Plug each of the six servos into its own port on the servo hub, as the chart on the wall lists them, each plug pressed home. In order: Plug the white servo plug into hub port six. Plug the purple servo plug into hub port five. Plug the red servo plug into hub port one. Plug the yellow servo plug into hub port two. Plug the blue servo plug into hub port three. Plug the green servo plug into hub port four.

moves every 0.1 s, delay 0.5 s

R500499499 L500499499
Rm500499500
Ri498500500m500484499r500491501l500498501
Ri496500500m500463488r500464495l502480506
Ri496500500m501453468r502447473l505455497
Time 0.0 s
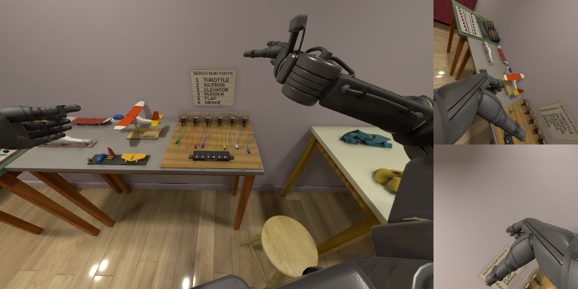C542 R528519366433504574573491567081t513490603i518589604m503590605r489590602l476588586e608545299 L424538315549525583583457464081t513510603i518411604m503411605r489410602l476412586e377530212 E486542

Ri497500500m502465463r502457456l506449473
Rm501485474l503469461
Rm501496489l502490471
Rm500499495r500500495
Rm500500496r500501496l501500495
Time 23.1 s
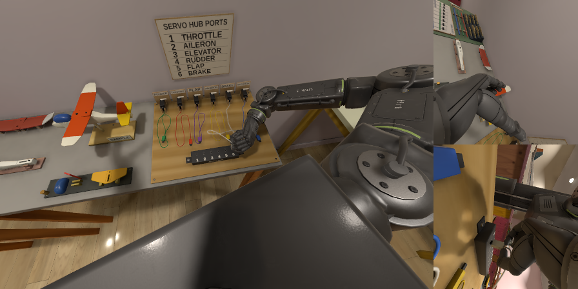C561 R512612307416550480517489402002t514528590i516548592m505537561r491534554l482533549e601556310 L408534299533525591588457481081t513510603i518411604m503411605r489410602l476412586e381526189 E474560

R501507500t504520487i505480484m500500498r500500498
R500507500t504521486i505479483m500500498r500501498l500501498
R500506500r500501498
R500507500t505521486m500501498
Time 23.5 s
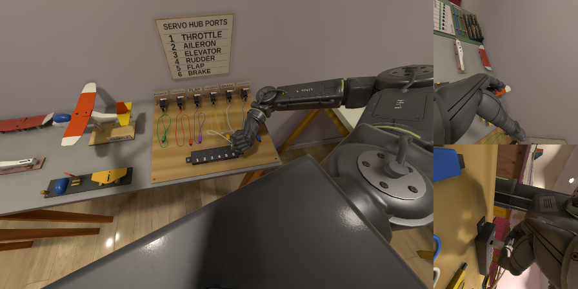C561 R512612307416550480517489402002t514528591i515548592m505537557r492533552l483533547e601556310 L408534299533525591588457481081t513510603i518411604m503411605r489410602l476412586e381526189 E474560

Rr500501499l500501499
hold
hold
R501503499
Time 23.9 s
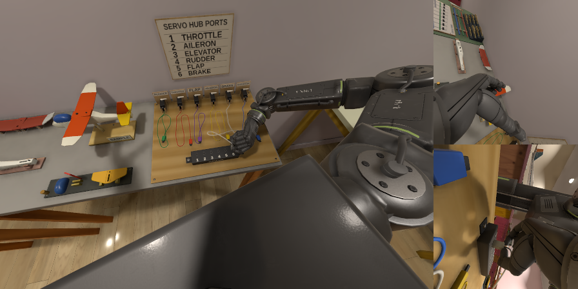C561 R512613308416550480517489402002t513528590i515548592m505537554r492533549l482533544e600557310 L408534299533525591588457481081t513510603i518411604m503411605r489410602l476412586e381526190 E474560

R501501499t504516491i504484490r500501499
R501500499t501506497i501494497r500501500
Rt499499500i500502501r500499500
Rt498497500i499504501r500499500
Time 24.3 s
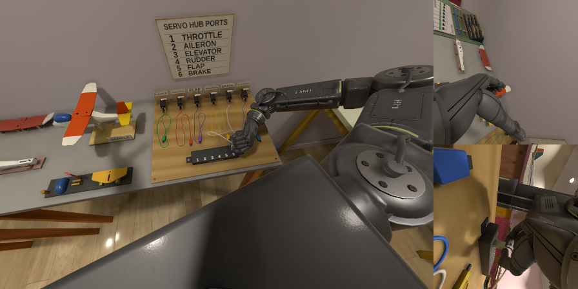C561 R512614308416550480517490402001t513529590i515547591m505538552r492535548l482535543e600557311 L408534299533525591588457481081t513510603i518411604m503411605r489410602l476412586e381526190 E474560

Rt499496500i499504501
Rt499496500i499505500
Rt500494500i499509500m500500502r500500501l500500501
Rt500490501i498514500m500499505r500500503
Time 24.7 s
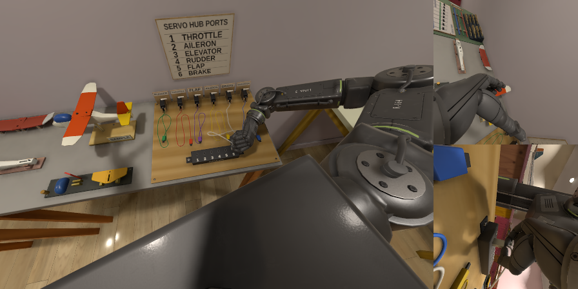C561 R511613308416550480517489402000t514530590i516545591m505538552r492535547l482535543e600557310 L408534299533525591588457481081t513510603i518411604m503411605r489410602l476412586e381526190 E474560

Rt501493501i499510500l500498504
Ri499505500m500500505r500499505l500499503
R501499499500500499500m500500505l501499505 L500500499
R503497499498503496500r500500504
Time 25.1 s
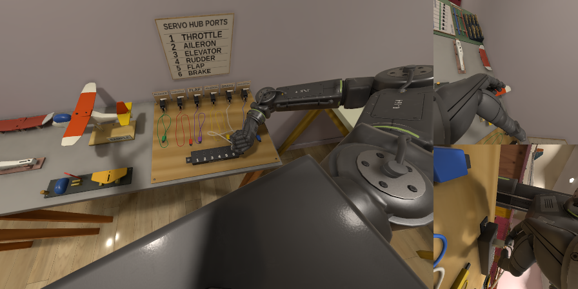C561 R512613308416550480517489402004t513527589i515549591m505538552r492534547l482535543e600557310 L408534299533525591588457481081t513510603i518411604m503411605r489410602l476412586e381526189 E474560

R505494500495506492500m500499503
R506488502492510488500l500500501
R506483504490512485500m500500501r500500501
R501480506489514484500
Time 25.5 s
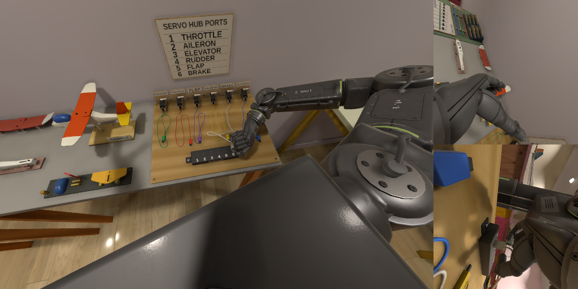C561 R512614307416550480517489402018t513518590i514561591m505537557r492534551l482533546e600557310 L408534299533525591588457481081t513510603i518411604m503411605r489410602l476412586e381526189 E474560

R495479508488515483500
R488480508488515483500
R483482509488515483500
R480485509488515483500
